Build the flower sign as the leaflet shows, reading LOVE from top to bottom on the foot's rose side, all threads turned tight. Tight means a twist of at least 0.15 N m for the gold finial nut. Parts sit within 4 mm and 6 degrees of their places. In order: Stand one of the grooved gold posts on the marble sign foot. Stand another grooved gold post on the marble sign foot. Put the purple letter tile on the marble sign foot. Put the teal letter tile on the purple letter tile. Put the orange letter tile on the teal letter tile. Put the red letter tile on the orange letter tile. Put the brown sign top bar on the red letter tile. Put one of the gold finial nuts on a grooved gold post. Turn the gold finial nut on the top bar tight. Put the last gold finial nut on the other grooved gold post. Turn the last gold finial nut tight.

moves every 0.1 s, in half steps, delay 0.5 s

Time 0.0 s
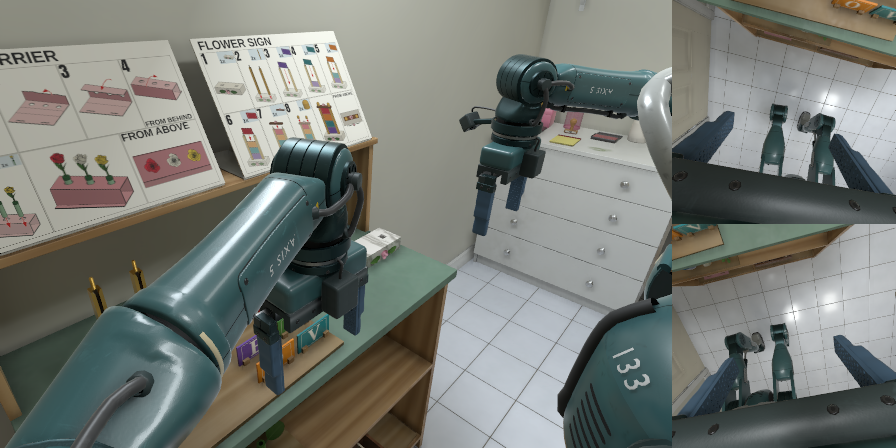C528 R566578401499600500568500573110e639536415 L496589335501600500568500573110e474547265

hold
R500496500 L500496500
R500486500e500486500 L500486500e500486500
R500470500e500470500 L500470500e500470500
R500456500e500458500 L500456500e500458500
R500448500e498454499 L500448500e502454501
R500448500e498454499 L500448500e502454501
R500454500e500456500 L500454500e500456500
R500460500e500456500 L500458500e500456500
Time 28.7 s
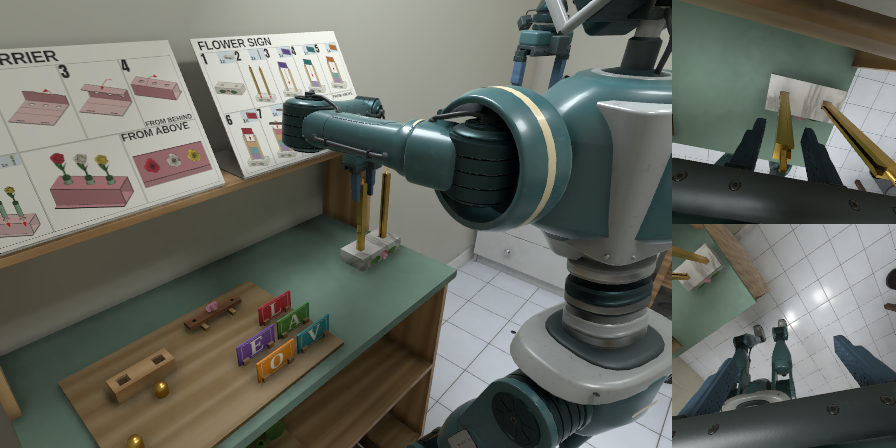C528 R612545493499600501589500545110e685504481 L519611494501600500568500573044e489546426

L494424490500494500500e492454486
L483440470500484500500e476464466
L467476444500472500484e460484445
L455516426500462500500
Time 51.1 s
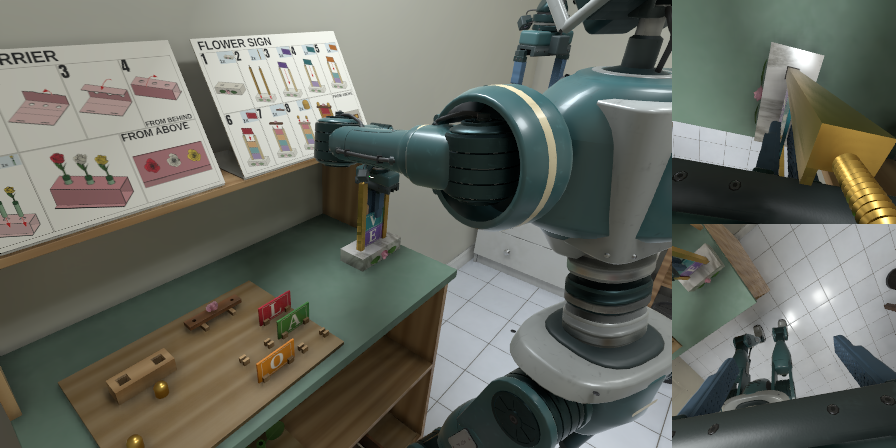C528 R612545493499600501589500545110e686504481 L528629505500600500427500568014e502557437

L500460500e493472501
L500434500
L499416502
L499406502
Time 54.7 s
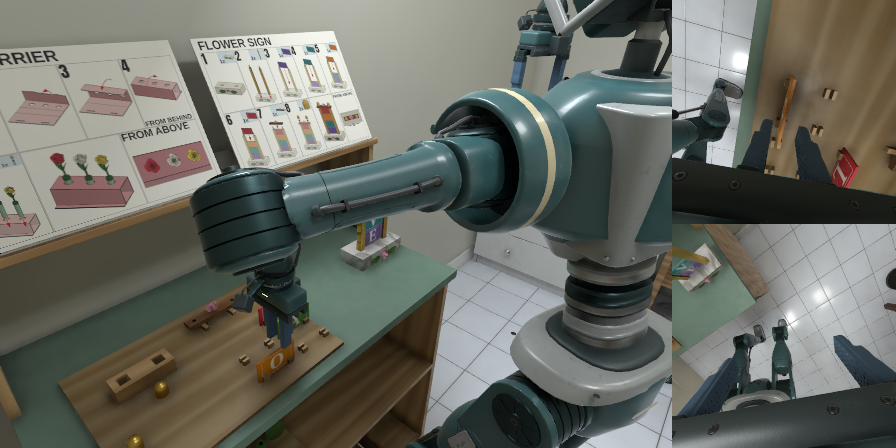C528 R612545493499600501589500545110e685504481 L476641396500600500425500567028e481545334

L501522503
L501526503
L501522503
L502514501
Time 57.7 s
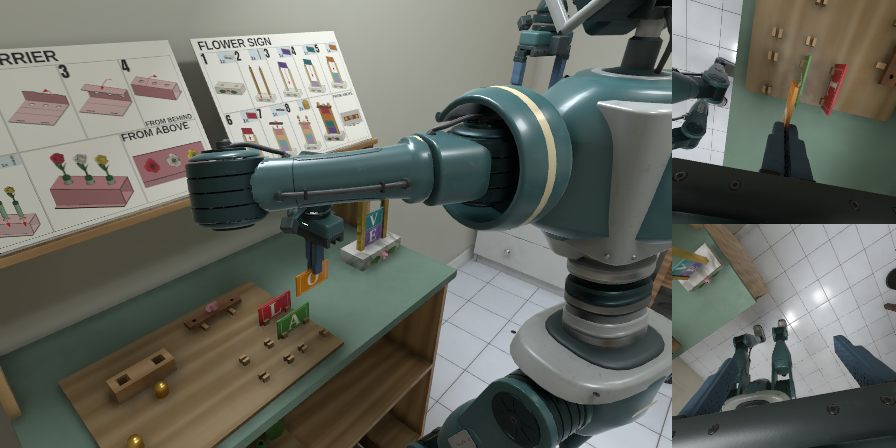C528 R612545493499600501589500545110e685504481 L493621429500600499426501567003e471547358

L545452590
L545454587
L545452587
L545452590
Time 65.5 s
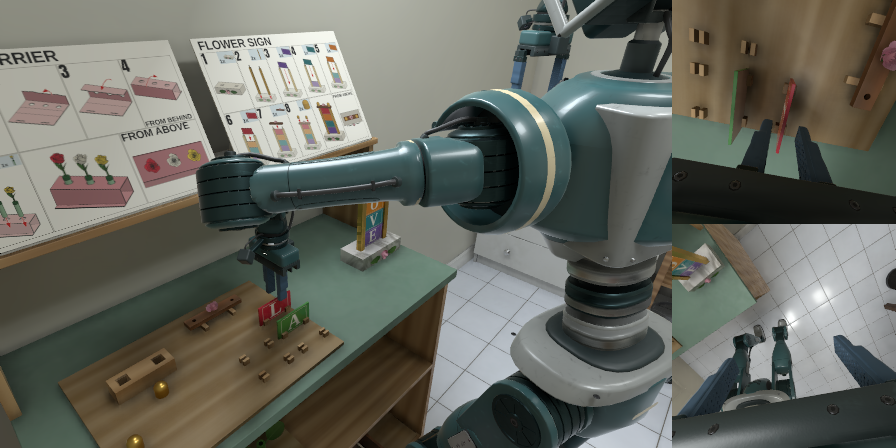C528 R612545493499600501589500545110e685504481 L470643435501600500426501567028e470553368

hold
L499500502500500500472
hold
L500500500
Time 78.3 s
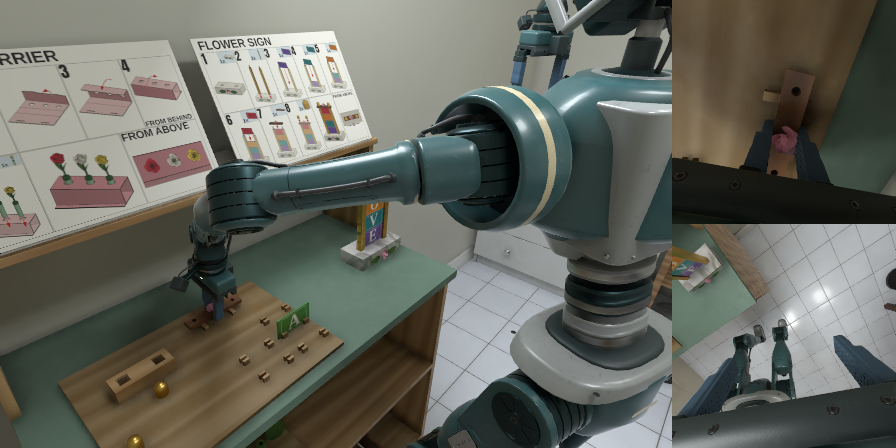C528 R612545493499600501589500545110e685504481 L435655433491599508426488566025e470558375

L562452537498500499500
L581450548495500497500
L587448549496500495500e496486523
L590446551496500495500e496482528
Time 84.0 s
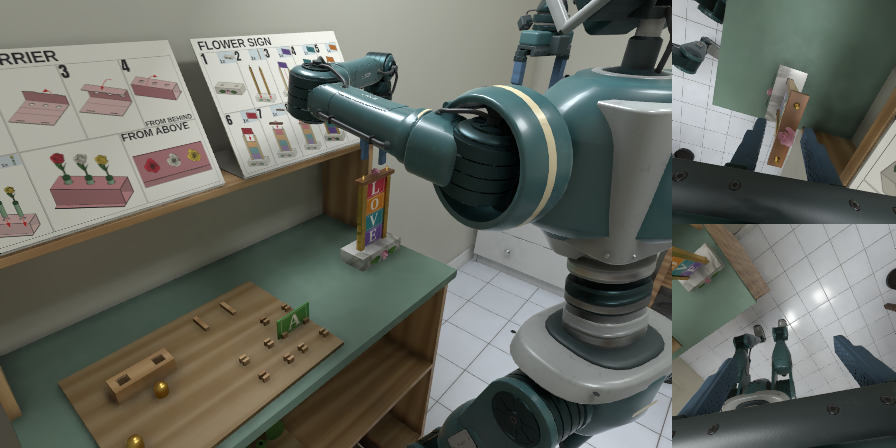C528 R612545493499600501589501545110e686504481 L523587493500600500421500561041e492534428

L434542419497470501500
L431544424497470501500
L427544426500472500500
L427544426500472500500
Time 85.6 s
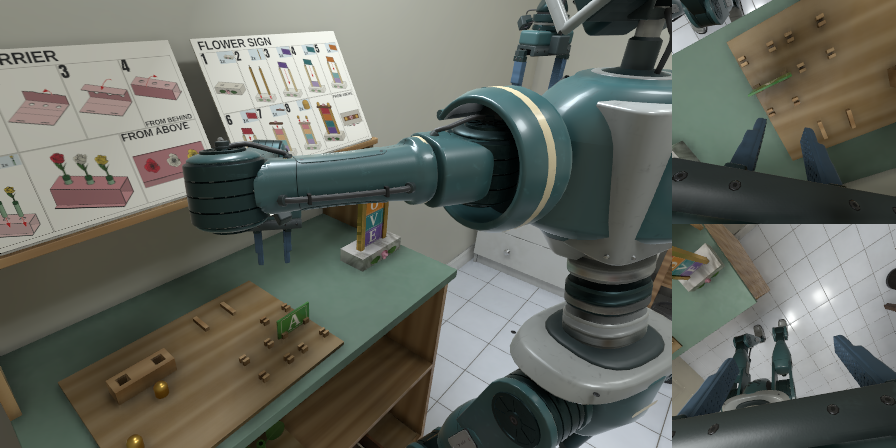C528 R612545493499600501589501545110e685504481 L469618426500600500402500481041e472546354

L427542426500472500500
L427542426499472502500
L429544427499472502500
L431544426500470500500
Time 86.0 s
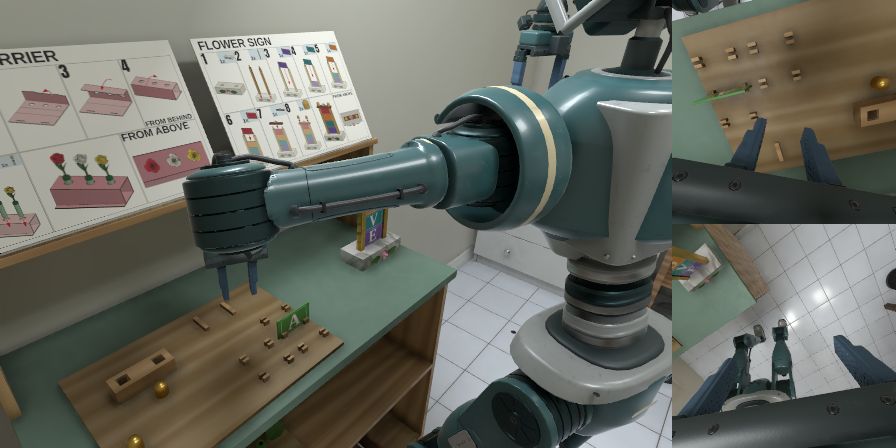C528 R612545493499600501589501545110e685504481 L454627410500600500408500461041e475546344

L434542430502472501500
L441538439501476503500
L459536458499486502500
L480532479499492502500
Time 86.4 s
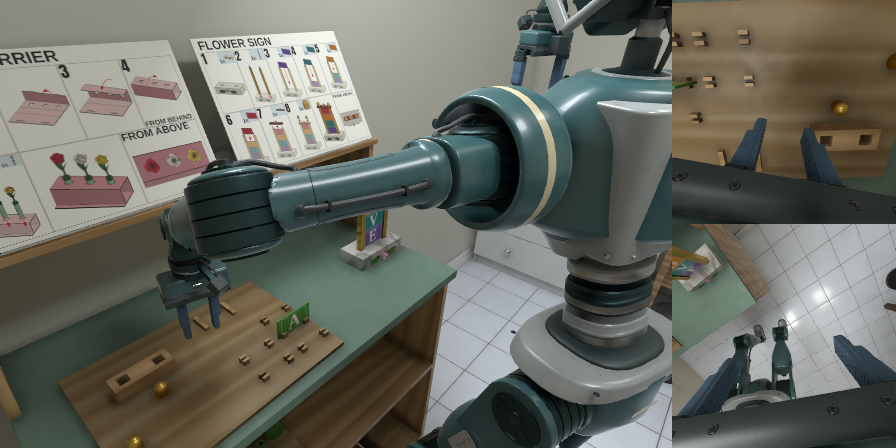C528 R612545493499600501589500545110e685504481 L439636395500600499418500443041e477546341

L492518493
L498506499
hold
hold
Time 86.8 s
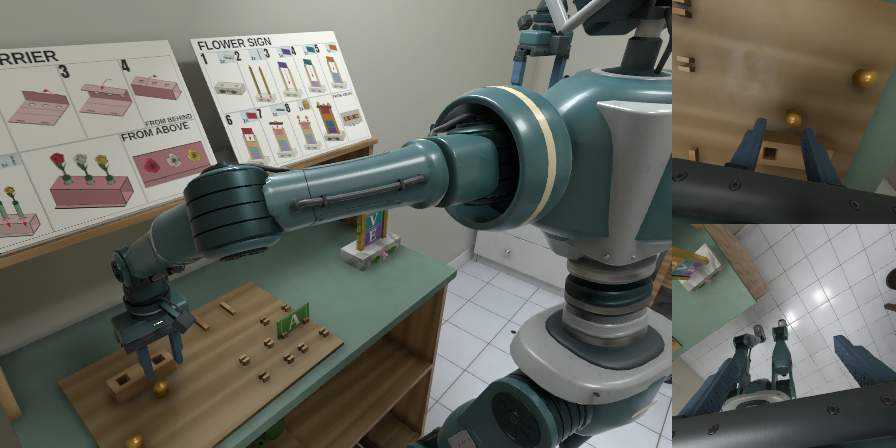C528 R612545493499600501589500545110e685504481 L427644383500600500429500429041e476548343

L502510501
L502520501
L502530501
L501534503
L501530503501502503500
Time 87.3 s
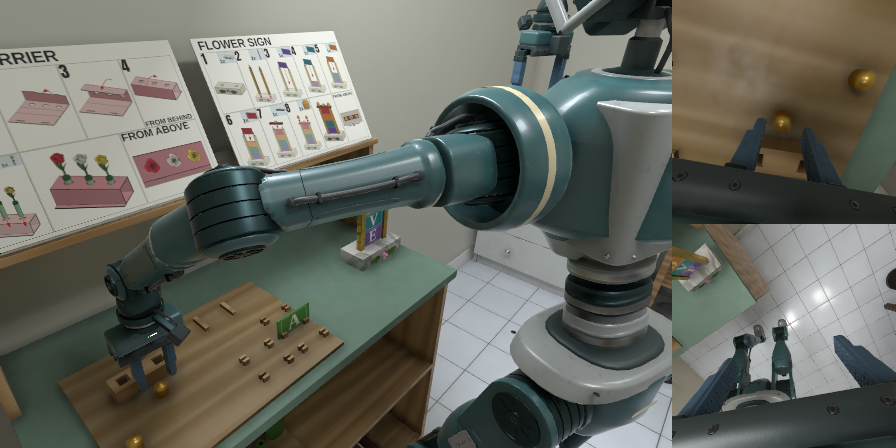C528 R612545493499600501589500545110e685504481 L424648380500600500432500427041e474549346

L500522500
L501512498
hold
hold
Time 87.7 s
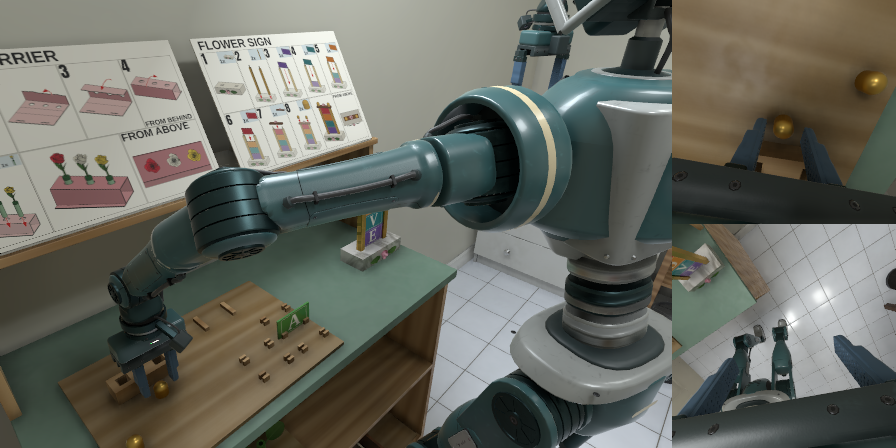C528 R612545493499600501589500545110e685504481 L425653380500600500432500427041e474550348

L499500502500500500460
hold
L500500500
hold
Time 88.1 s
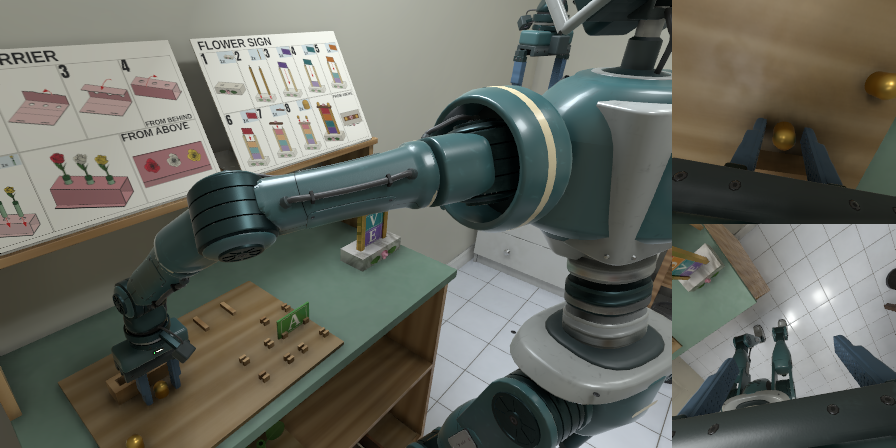C528 R612545493499600501589500545110e685504481 L425657380498600500431499427041e473552350

hold
hold
hold
hold
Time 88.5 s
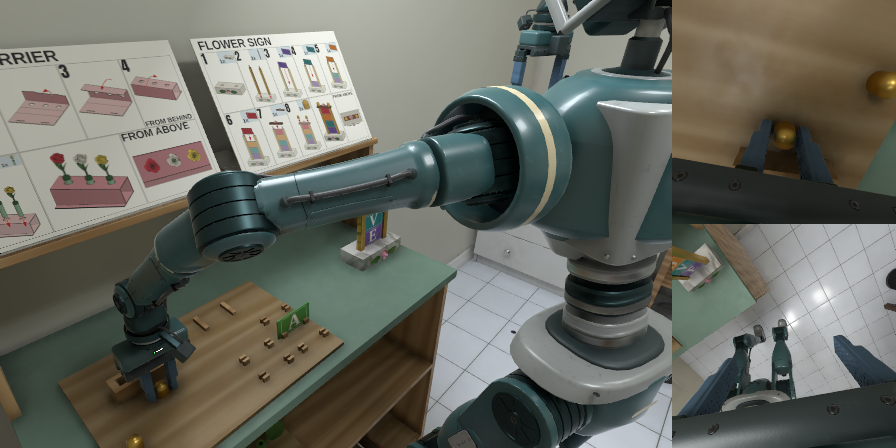C528 R612545493499600501589500545110e685504481 L424657381498600500431499427025e473552351

L500482500
L504462505500498500500
L520446525500492500500
L539442550500484500500
L555446568500478500500
L564454578501476498500
L568458582501474498500
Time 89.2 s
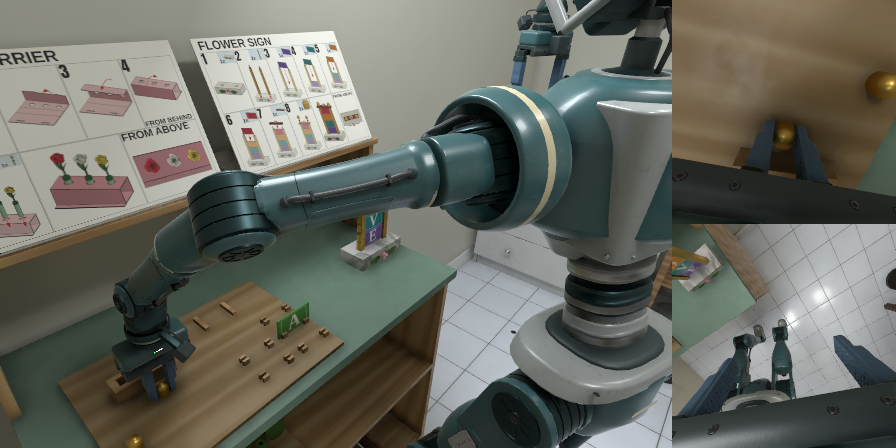C528 R612545493499600501589500545110e685504481 L425656381498600500431499427023e473552350

L567460584501474498500
L569460585500474500500
L570458583500474500500
L570458583501472498500
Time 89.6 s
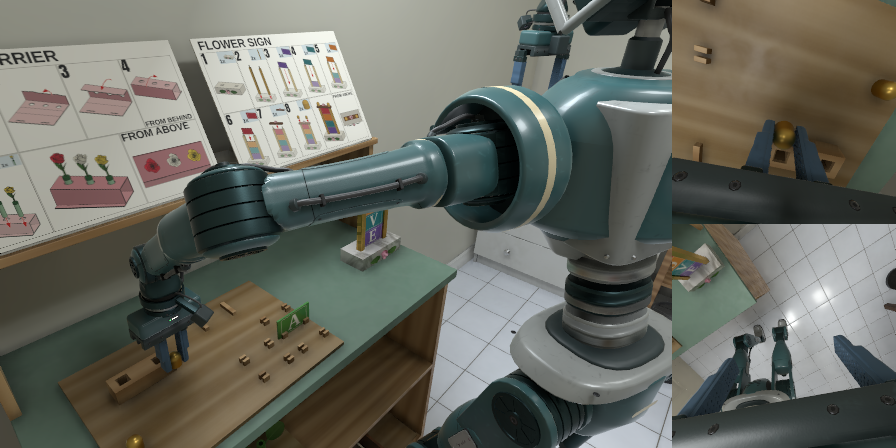C528 R612545493499600501589500545110e685504481 L432644389498600500439499421023e475548344

L568460582501472498500
L568460582501474498500
L570458583501474498500e483496555
L568458582501474498500
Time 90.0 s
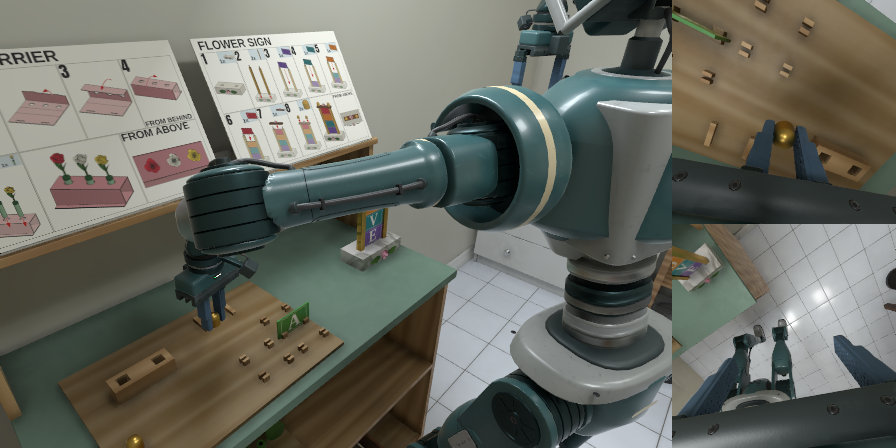C528 R612545493499600501589500545110e685504481 L446635406498600500454499411023e475547345

L567458584500474500500
L570460583500474500500
L568458582502474501500
L568458582503474499500
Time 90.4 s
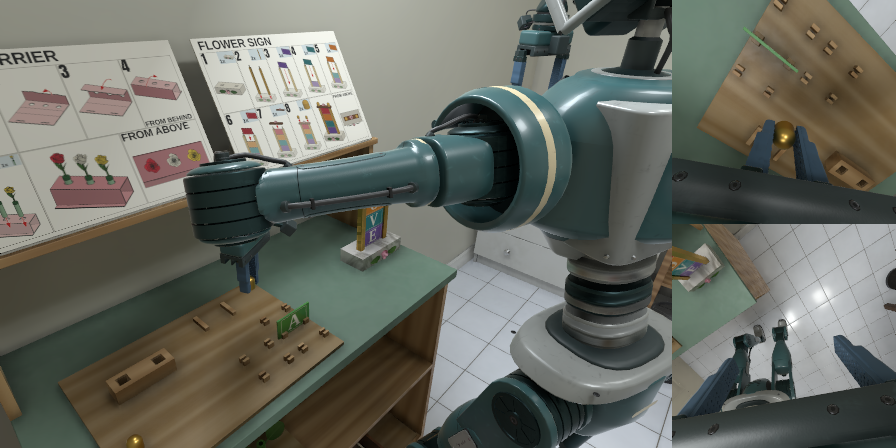C528 R612545493499600501589500545110e685504481 L461627423499600500472499404023e472549353

L570460583501474498500
L570460583501474498500
L570458583500474500500e515486596
L568458582500474500500e520482594
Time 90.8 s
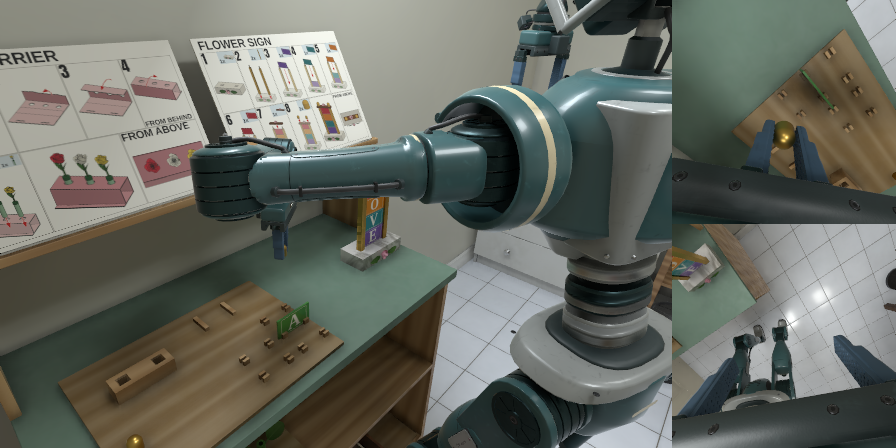C528 R612545493499600501589500545110e685504481 L473619438499600499488499401023e469548368

L568458582501474498500e525482593
L569458581501474498500e533484588
L570456583503474499500
L569460581500474500500
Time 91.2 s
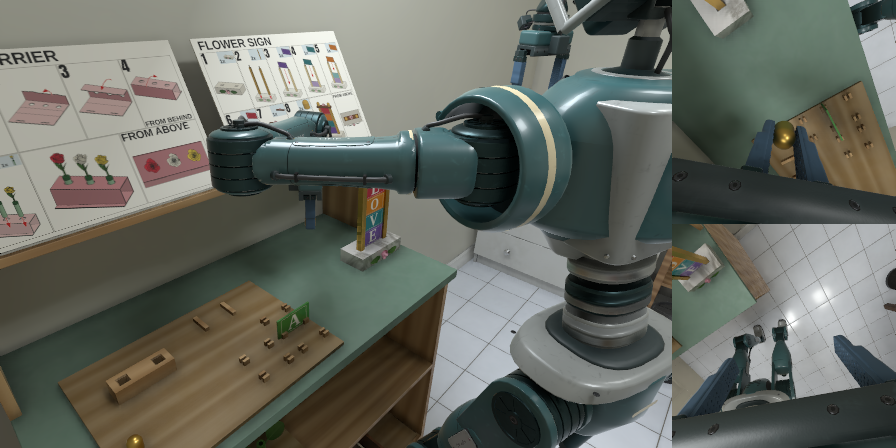C528 R612545493499600501589500545110e685504481 L489609458500600500509500400023e470547386

L568458582500474500500
L569458581500474500500
L568458582503474499500
L568460582503476499500
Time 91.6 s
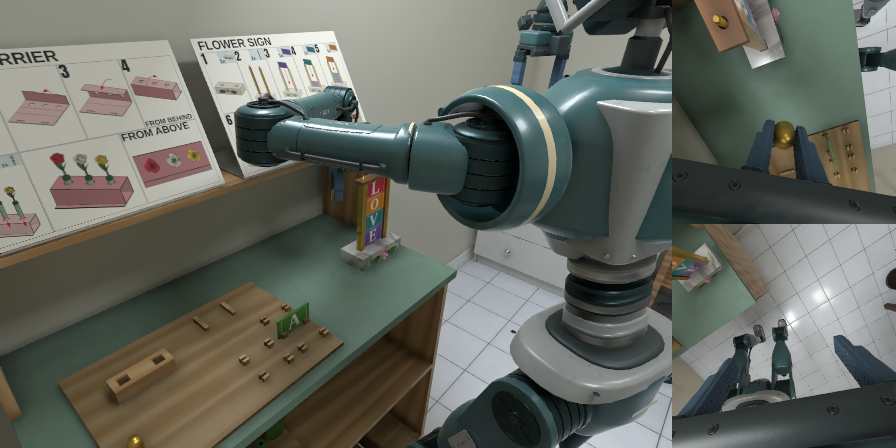C528 R612545493499600501589500545110e685504481 L504600475500600500528500404023e476544406

L567462580502476501500
L564470573500476500500
L555486566500480500500
L530510540502488501500
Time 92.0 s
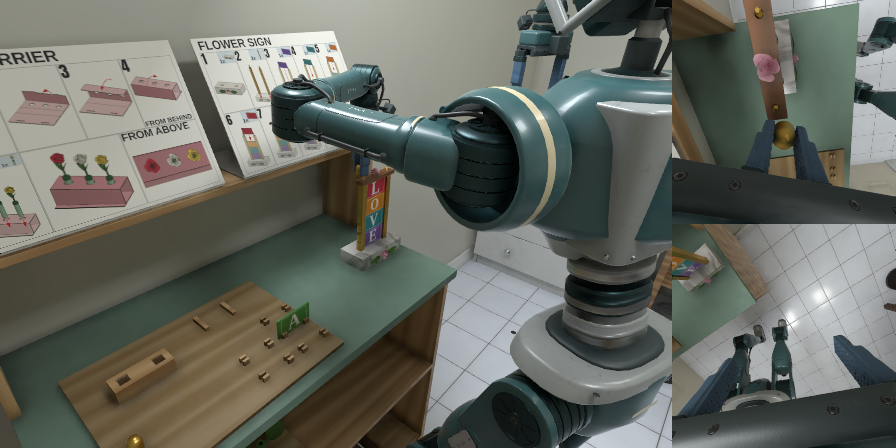C528 R612545493499600501589500545110e685504481 L518592492500600499545499411023e487540424

L510526515
L497522501
L498510499
hold
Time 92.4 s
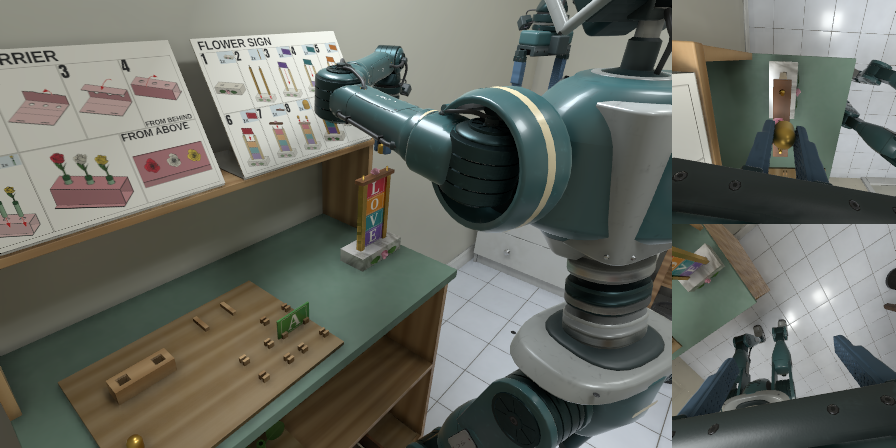C528 R612545493499600501589500545110e685504481 L533584508500600499561499420023e505536439

hold
L497514498
L494526494
L492536493
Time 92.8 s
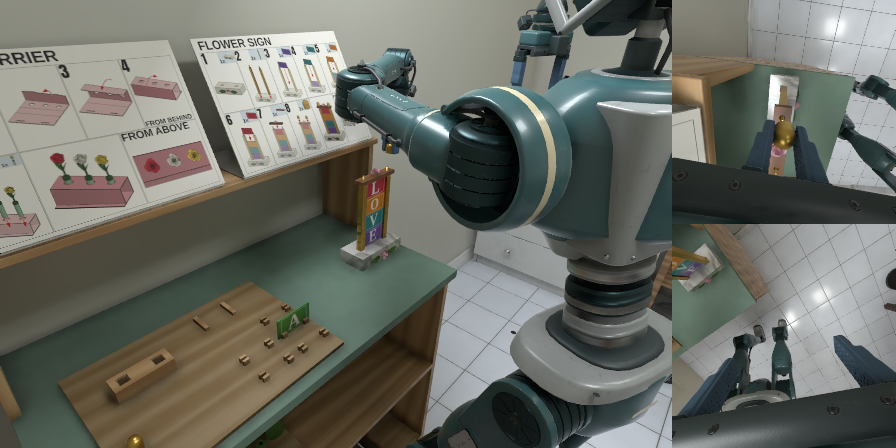C528 R612545493499600501589500545110e685504481 L537587513500600500565500424023e511537443

L493536496
L497532498
L500522500
L502518501
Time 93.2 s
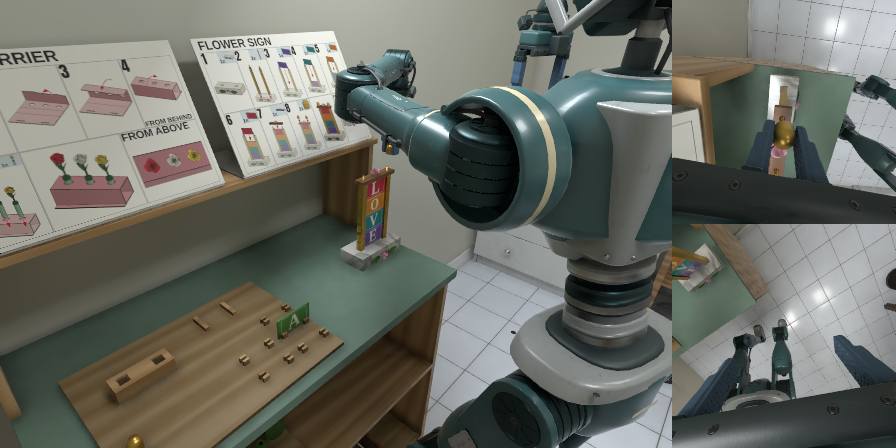C528 R612545493499600501589500545110e685504481 L537588513500600500565500424023e511538443

L500516500
L500510500
hold
hold
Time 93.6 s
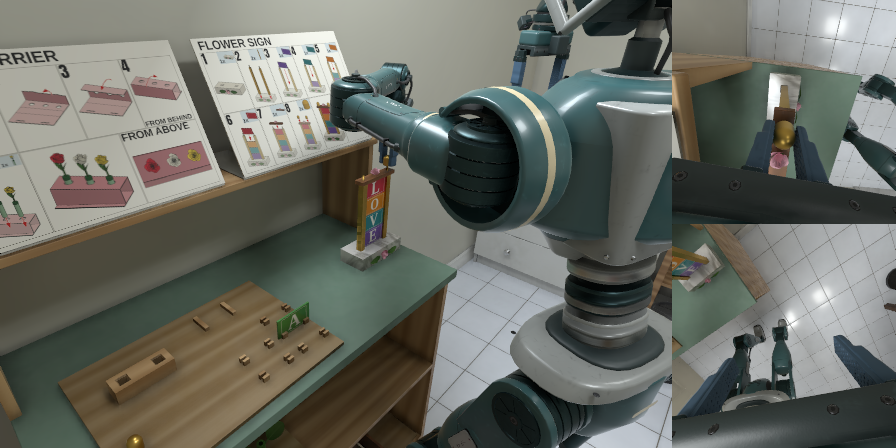C528 R612545493499600501589500545110e685504481 L535595512500600500565500424023e509542442

L500506500500546500500
L500506500500594500500
L500506500500616500500
L500506500498618499500
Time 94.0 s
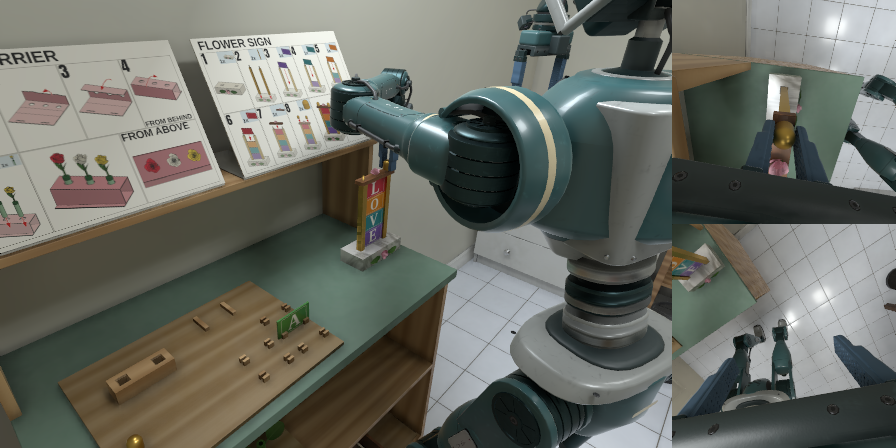C528 R612545493499600501589500545110e685504481 L535598512500600500565500424023e509543442

L500506500498620499500
L500506500500620500500
L500506500500618500500
L500506500498620499500
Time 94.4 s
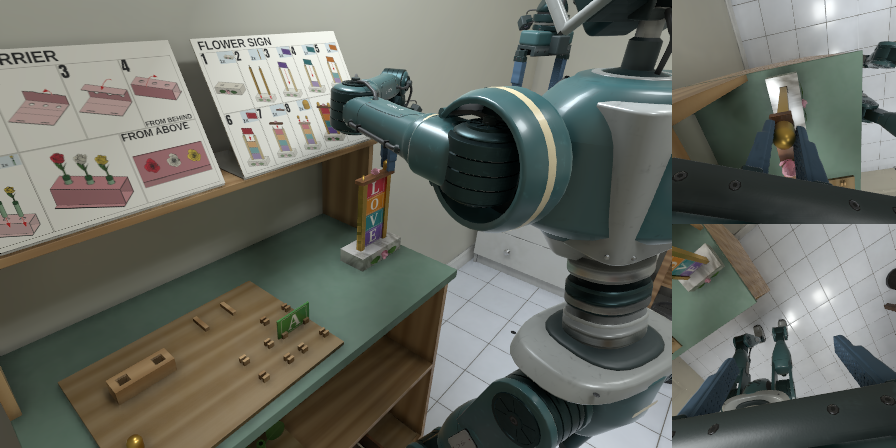C528 R612545493499600501589500545110e685504481 L535598512500600500528500404023e509543442

L500506500498620499500
L500506500498620499500
L501506498500620500500
L501506498500620500500
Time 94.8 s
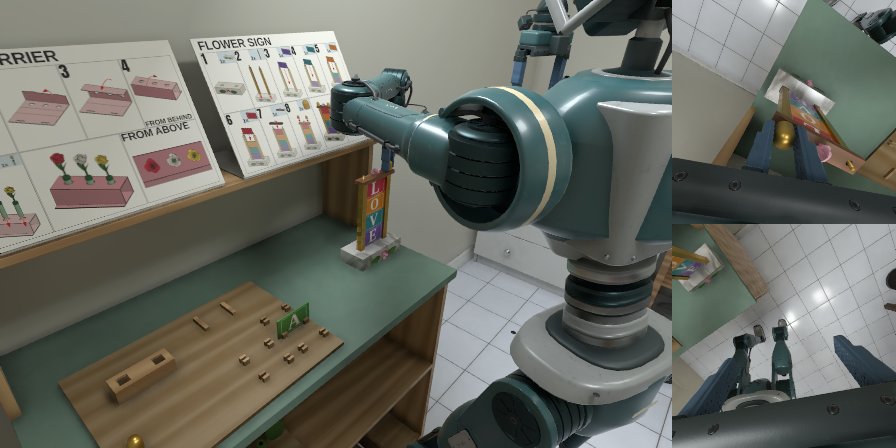C528 R612545493499600501589500545110e685504481 L535598512500600500447500415023e509543442

L500506500498620499500
L500506500498620499500
L500504500498620499500
L501504498498620499500
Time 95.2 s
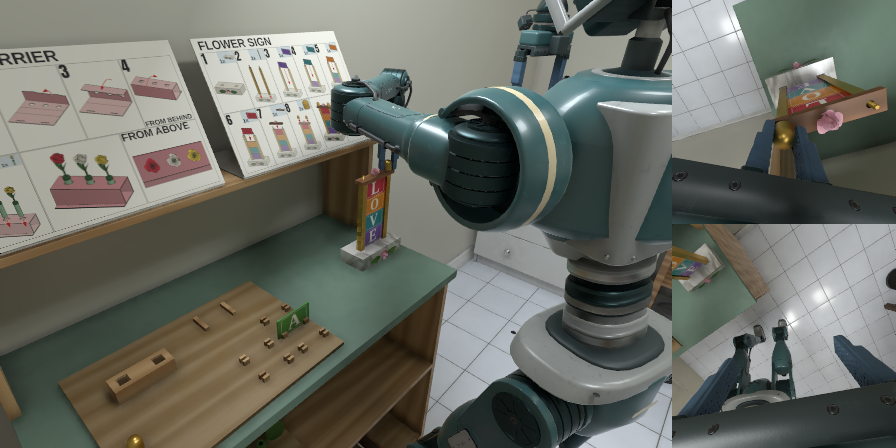C528 R612545493499600501589500545110e685504481 L535598512500600500401500483023e509543442

L501504498498618499500
L501504498500620500500
L498504499500620500500
L498504499497620501500
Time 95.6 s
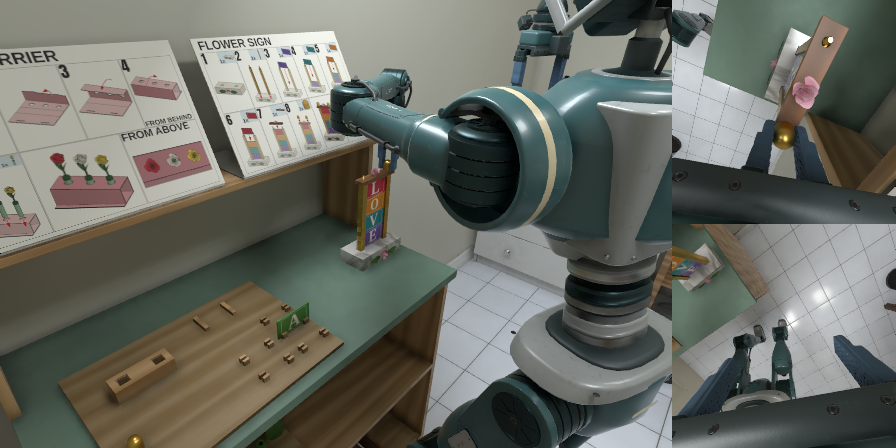C528 R612545493499600501589500545110e685504481 L535598512500600500423500563023e509544442

L500504500497620501500
L500504500500620500500
L500504500500620500500
L498504499500620500500
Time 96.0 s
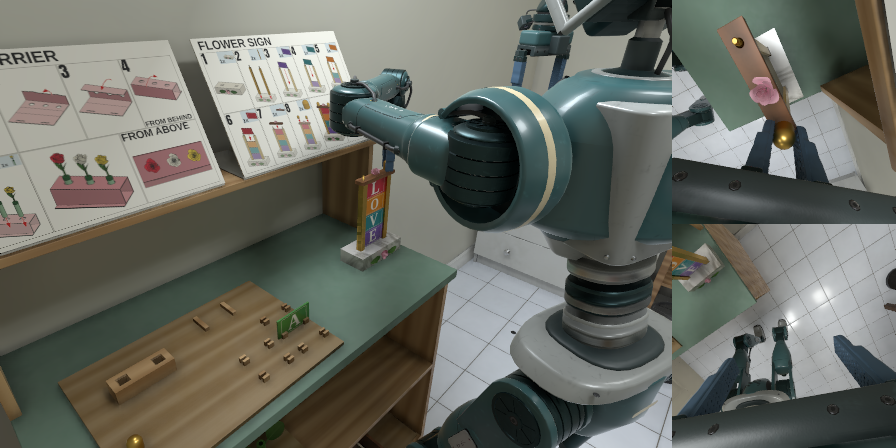C528 R612545493499600501589500545110e685504481 L536598512500600500496500600023e509544442

L500504500499620502500
L500504500499612502500
L500504500500572500500
L498504499500530500500
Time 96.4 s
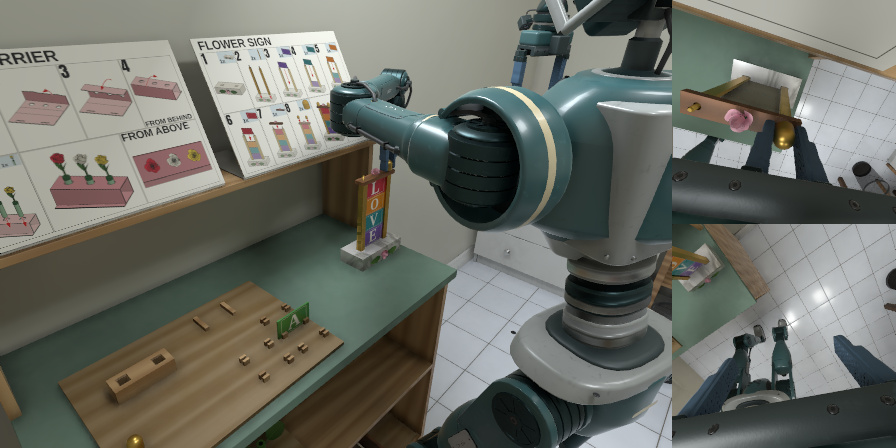C528 R612545493499600501589500545110e685504481 L535598512501600500572499569023e509544442

hold
hold
L500504500500500500514
hold
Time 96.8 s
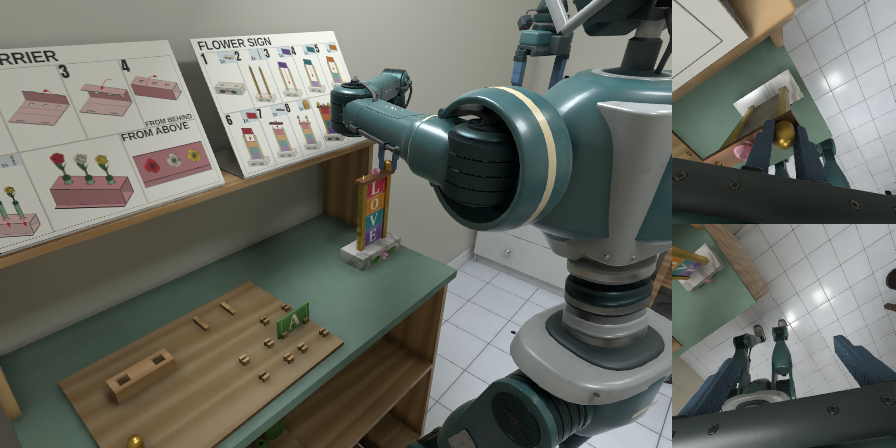C528 R612545493499600501589500545110e685504481 L536598512500600500600500497023e509544442

hold
hold
L500500500500492500500
L500500500500450500500
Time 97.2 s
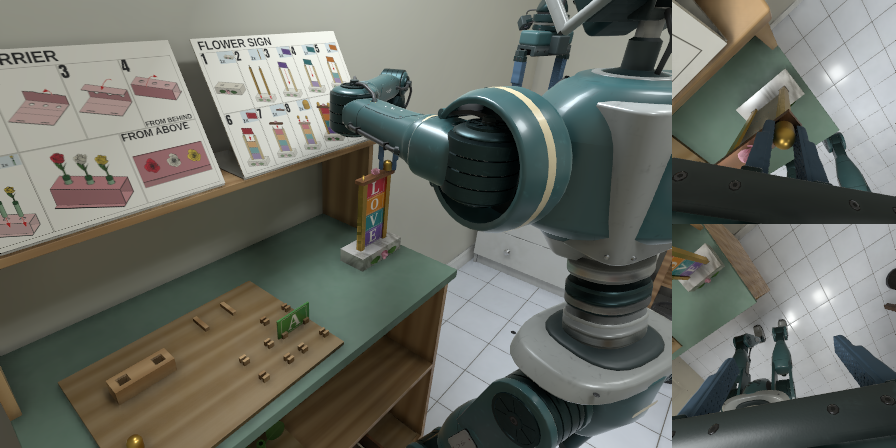C528 R612545493499600501589500545110e685504481 L535598512501600500600499491023e509544442

L500500500500406500500
L500500500500382500500
L500500500500376500500
L500500500500374500500
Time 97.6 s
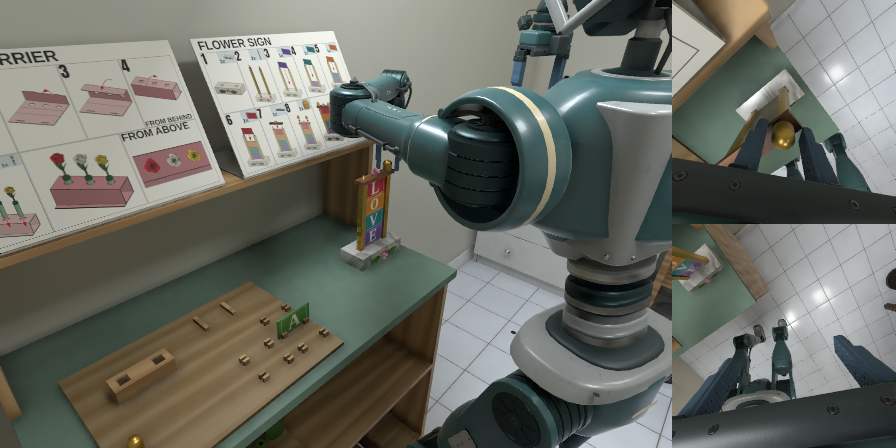C528 R612545493499600501589500545110e685504481 L535599512501600500600499492037e509544442

L500500500500374500500
L500498500500374500500
L500498500500376500500
L500500500500376500500
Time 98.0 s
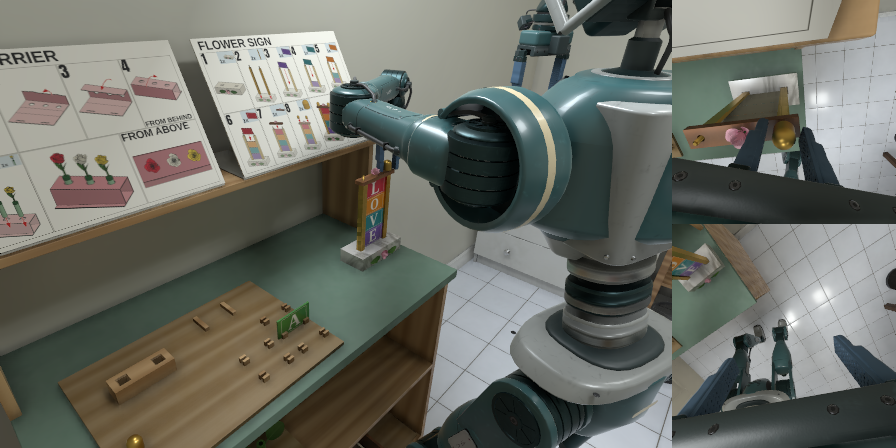C528 R612545493499600501589500545110e685504481 L535599512500600500584500555037e509544442

L500500500500376500500
L500500500500376500500
L500500500502376501500
L500500500502376501500
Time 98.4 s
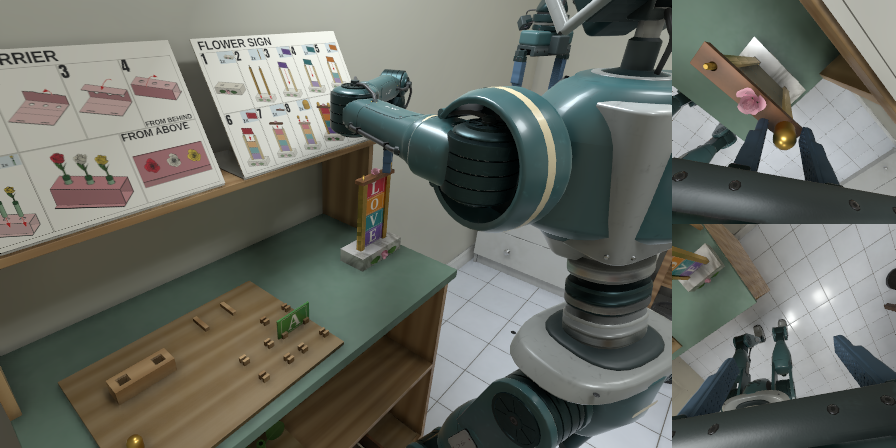C528 R612545493499600501589500545110e685504481 L535598512500600499509501600037e509544442

L500500500500374500500
L500500500500374500500
L500500500500374500500
L500500500500376500500
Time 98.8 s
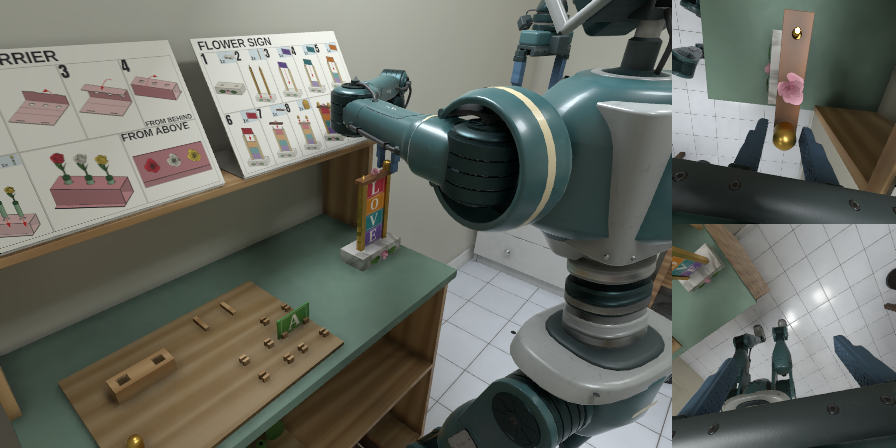C528 R612545493499600501589500545110e685504481 L535598512501600499436501577037e509544442

L500500500500376500500
L500500500500374500500
L500500500500376500500
L500500500500376500500
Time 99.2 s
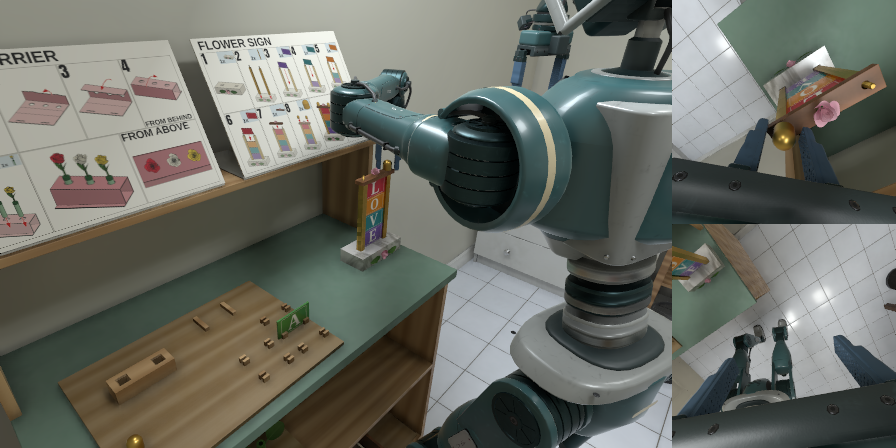C528 R612545493499600501589500545110e685504481 L535598512501600499401500486037e509544442

L500500500499384502463
L500500500499424502500
hold
hold
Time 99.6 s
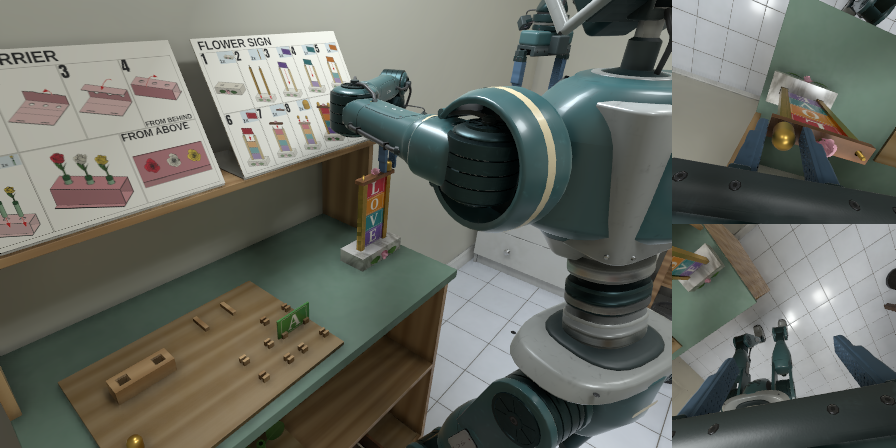C528 R612545493499600501589500545110e685504481 L535598512501600500449500414037e509544442

hold
hold
L500500500500508500500
L500500500500550500500
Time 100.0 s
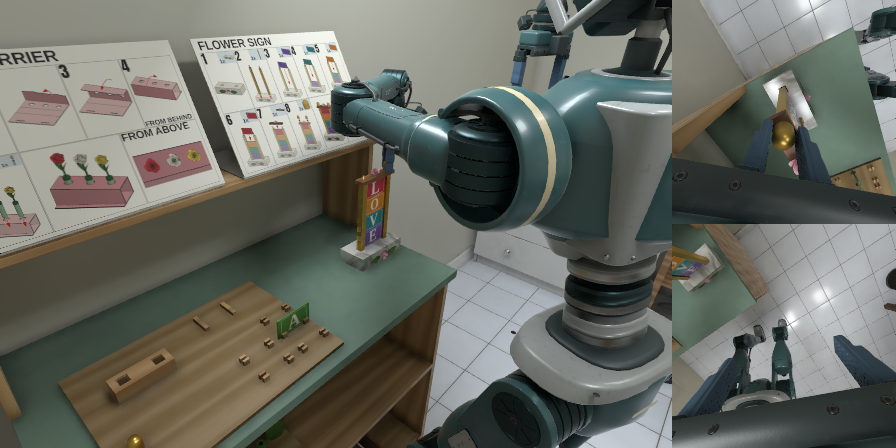C528 R612545493499600501589500545110e685504481 L535598512500600499513499401024e509544442

L500500500500596500500
L500500500500618500500
L500500500500624500500
L500500500500624500500
L500500500498626499500
